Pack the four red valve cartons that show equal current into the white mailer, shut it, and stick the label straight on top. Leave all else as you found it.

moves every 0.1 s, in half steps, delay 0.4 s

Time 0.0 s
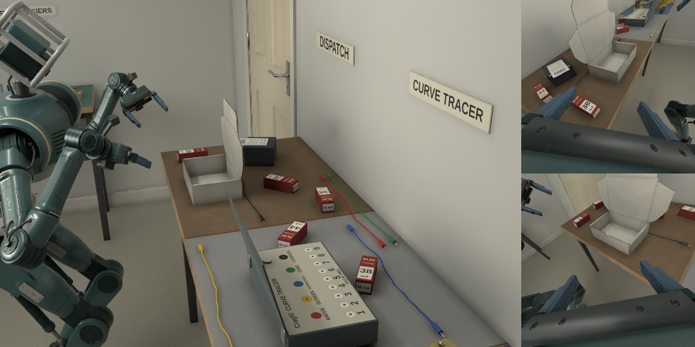C522 R404648637539558571589497454110e352670557 L398651757564551442424531443110e324687786

hold
R524494484502508498500
R562484462504520498500
R586476445506528497500
R587472437506532497500
R572472431507532495500
R554472429507534495500
R534472425507534495500
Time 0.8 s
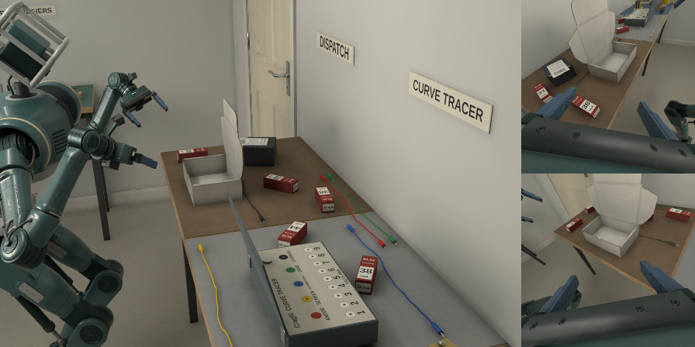C522 R415645630547556568583498444110e353669556 L398651757564551442424531443110e324687786

R516470419507536493500
R505470416505538492500
R499470417505538492500
R497470415505536492500
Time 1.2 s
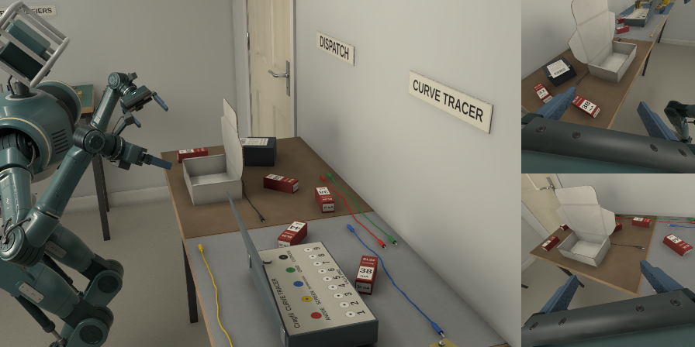C522 R426640615564551557567498426110e351667554 L398651757564551442424531443110e324687786

R497470415505536492500
R497470413505536492500
R497468413503538492500
R497470413503538492500
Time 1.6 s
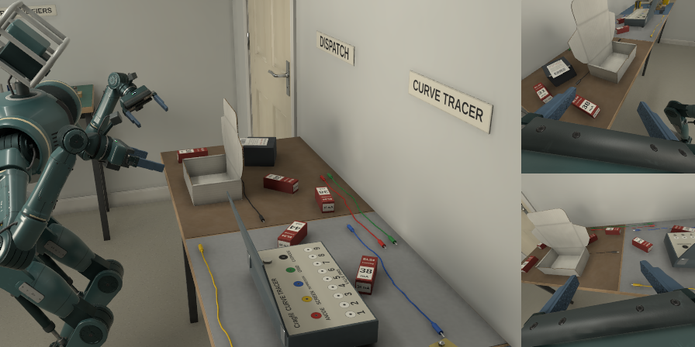C522 R426633598580545540545499411110e346670554 L398651757564551442424530443110e324687786

R495468413503536490500
R497476435503528492500
R497488470
R501498494
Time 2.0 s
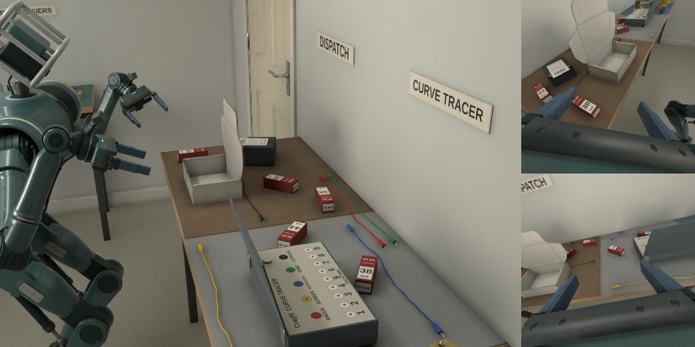C522 R425627579590540518520500402110e343670554 L398651757564551442424531443110e324687786

hold
hold
R500500500
hold
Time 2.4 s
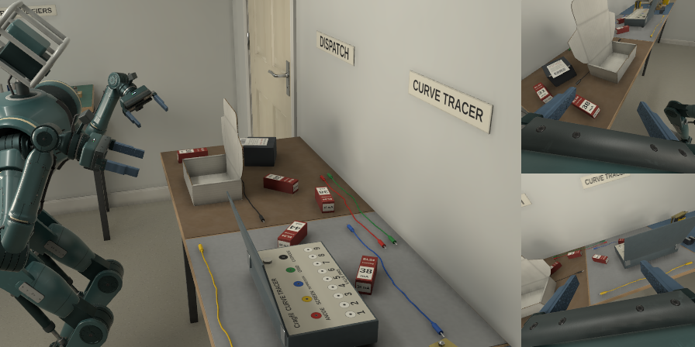C522 R425624571593537507507500400110e343670554 L398651757564551442424531443110e324687786

L502498500502500498500
L508496503505500494500
L514490505507500489500
L519486510512500481500e499494506
L527480513519500476500e497492510
L532476517523498470500e499488512
L538468520530498465500e501488510
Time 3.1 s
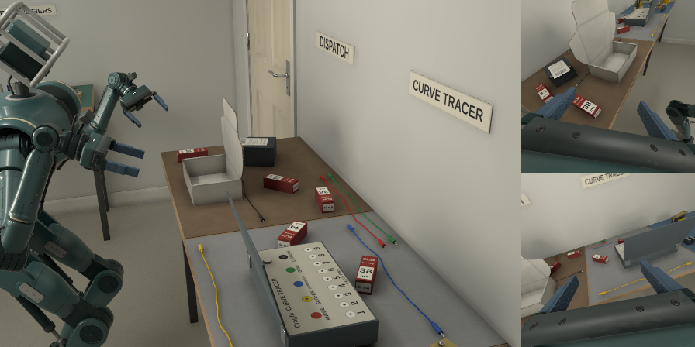C522 R425624571593537507508500400110e343670554 L399650757565551444425534443110e324686786

L540462524536498460500e501488512
L543454529543496456500e503484514
L545448533549494451500e500484516
L544440539560492448500e498480518
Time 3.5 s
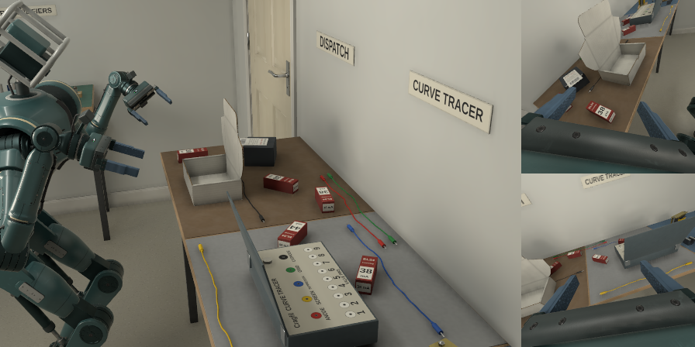C522 R425624571593537507508500400110e343670554 L405646760574545450433555449110e324684788

L542434543570488445500e496478518
L539424546580484444500e494476519
L533418548593480441500e492474521
L526410543605476443500e488472523
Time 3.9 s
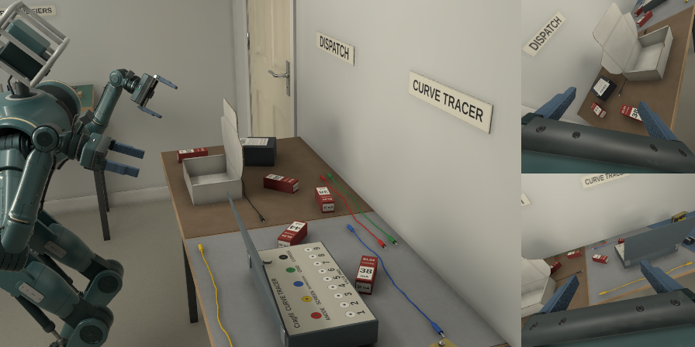C522 R425624571593537507508500400110e343671554 L416635768590529468462590476110e324680792

L515408534612472443500e486468523
L504408519616470446500e484466522
L494414499620470450500e484468520
L488420479624470453500e484466518
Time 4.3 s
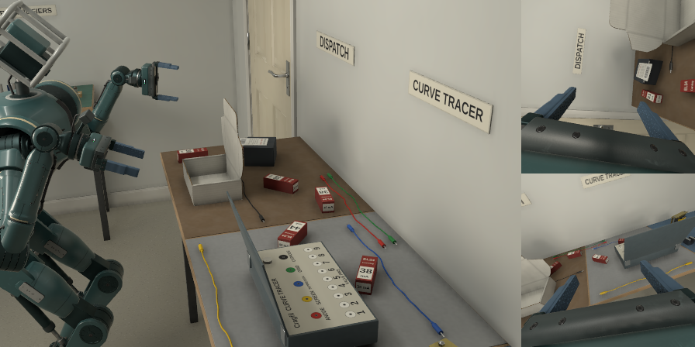C522 R425625571593537507508500400110e343671554 L422620776599506488497596528110e323674796

L484430458628470453500e484464518
L482446438628472453500e486464519
L480464418630476453500
L480486403632478451500
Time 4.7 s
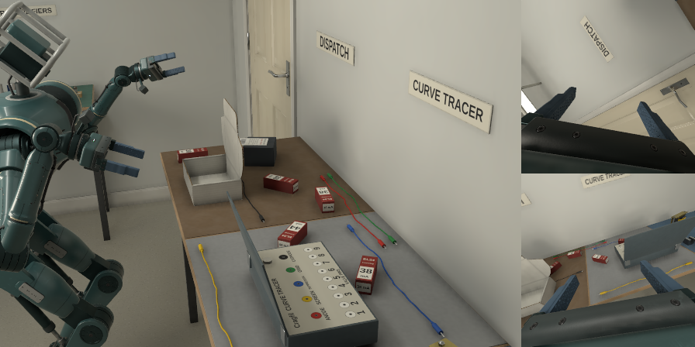C522 R425624571593537507508500400110e343670554 L423602779596472499513539591110e319667801

L481510397634480452500
L484536398634484452500
L486558402632490451500
L487580412632496449500
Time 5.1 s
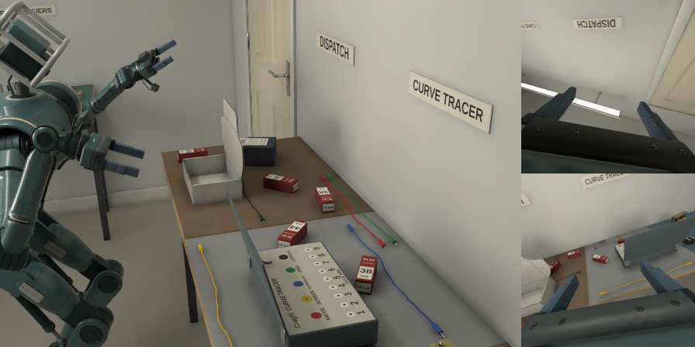C522 R425624571593537507508500400110e343670554 L419591764584450477492448585110e317659805

L489596431628502451500
L493604453621508454500
L494606477613512457500
L496600498602514462500
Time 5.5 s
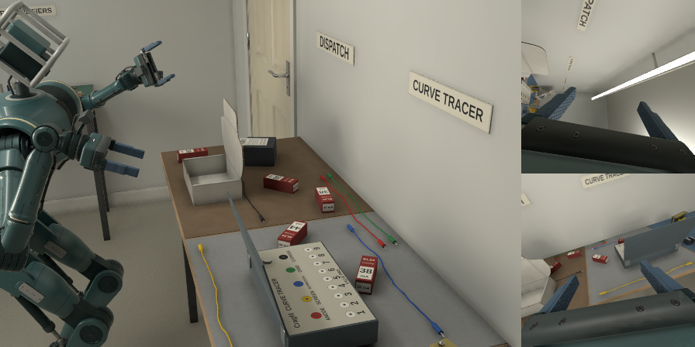C522 R425624571593537507508500400110e343670554 L416600744571463440459409508110e316650808

L499592514592516467500
L497582526583518474500
L498570534573518479500
L498558538562518484500
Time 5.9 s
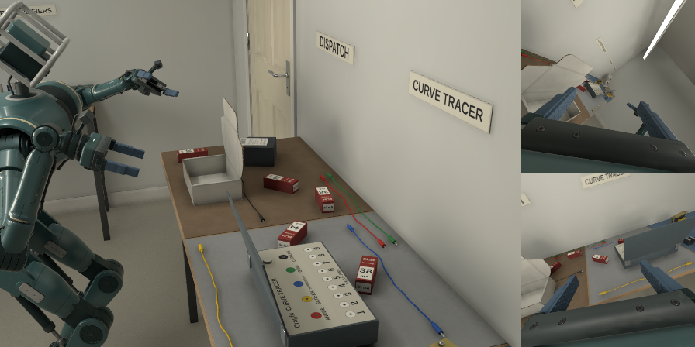C522 R425624571593537507508500400110e343670554 L414621735560503420431450447110e317643809

L498548538554516487500
L496538534543514490500
L497528530533510493500
L498520522524508497500
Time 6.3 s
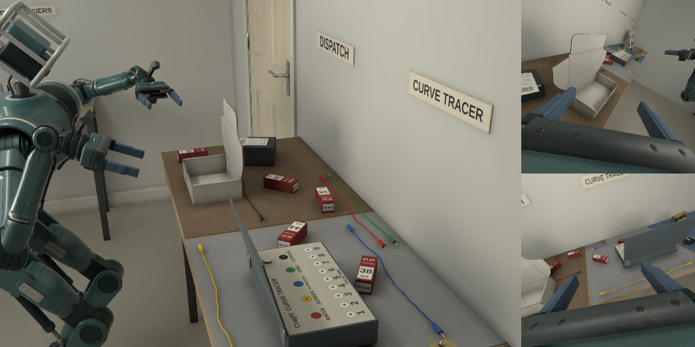C522 R425624571593537507508500400110e343670554 L414638741554538425419498441110e318637810

L499512514516504500500
L499506506
hold
hold
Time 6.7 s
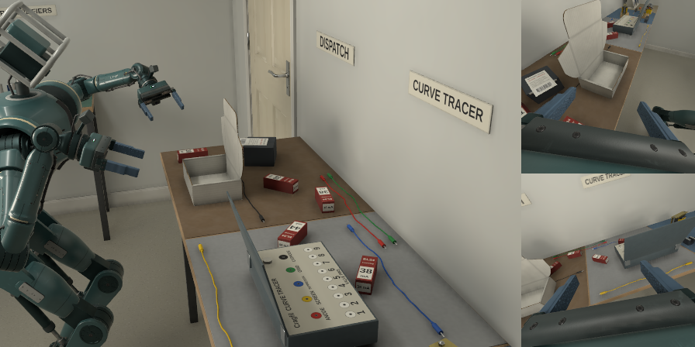C522 R425624571593537507508500400110e343670554 L413645748550555433415519452110e318634811

R500498500 L500498500
R500490500e504490502 L500490500e500494500
R500476500e504476502 L500474500e500480500
R500460500e504462500 L500460500e500464500
R500450500e503448494 L500450500e500452500
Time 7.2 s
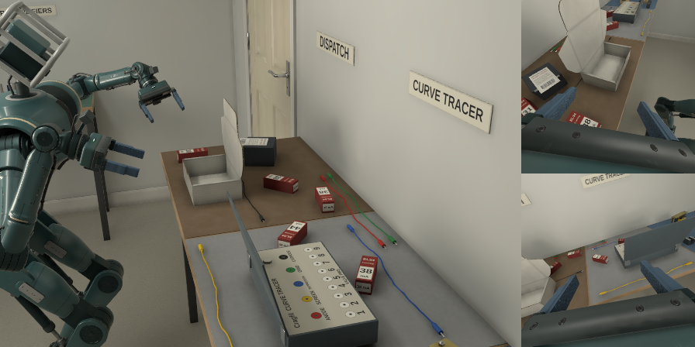C522 R425624571593537507508500400110e343670554 L413646749549558436414522454110e318633811

R500450500e503448494 L500450500e500450500
R500456500e502456498 L500456500e500456500
R500460500e502460500 L500460500e500460500
R500464500e500462502 L500464500e500464500
